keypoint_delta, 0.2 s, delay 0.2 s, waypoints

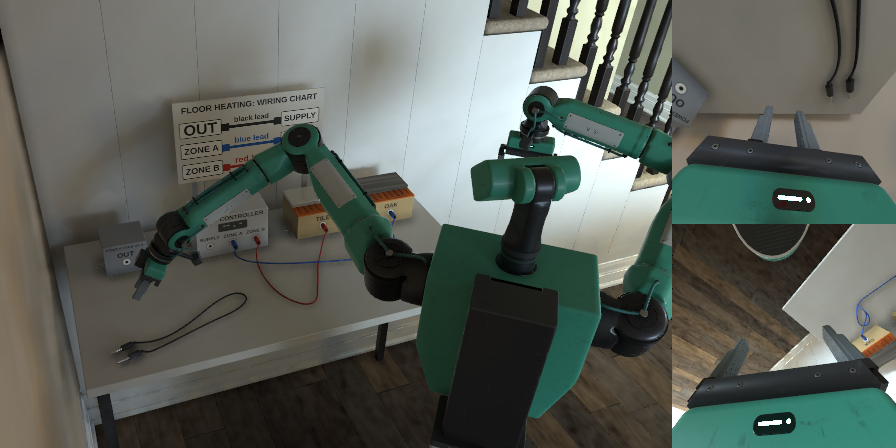R 526 833 1474, 0 100 0, -96 0 28, 110. L -431 1117 1306, -48 87 -6, 12 0 -99, 32. Base. Camera 1226, 3 56 83, 100 -6 0

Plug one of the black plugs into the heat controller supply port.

R500500500499500500499500500 L486524443528498463492499452 B500500500
